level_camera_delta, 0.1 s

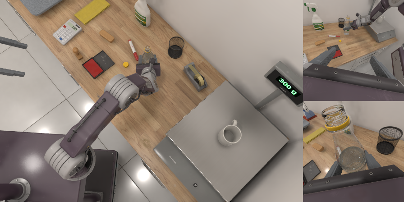R -16 1133 600, -3 56 83, 100 0 4, 61. L -497 865 448, 79 61 6, 8 -2 -100, 110. Camera 1246, 0 95 31, 100 0 0

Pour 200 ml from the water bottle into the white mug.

R508449493500504500490 L499500499500500500500
